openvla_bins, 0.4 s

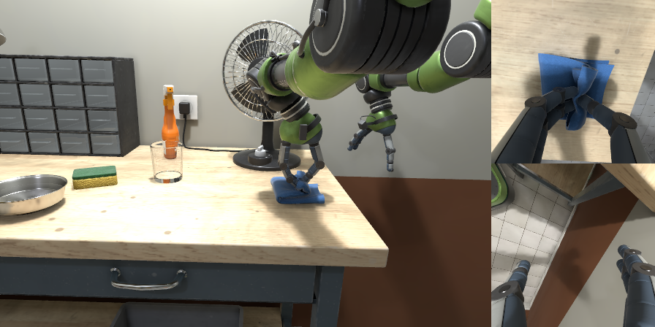R 394 -24 992, -7 87 49, -50 -46 73, 126, tips 0 -75 146, 12 74 147, -12 74 147. L 116 37 709, -2 96 29, 100 3 -2, 0, tips 0 15 144, 12 -1 145, -12 -1 146. Camera 1180, 2 -96 -29

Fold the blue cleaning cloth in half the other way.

128 128 128 128 128 128 255 128 128 128 128 128 128 128 128 128 132 131 129 128 128 128 0 128 128 128 128 128 128 128 128 128
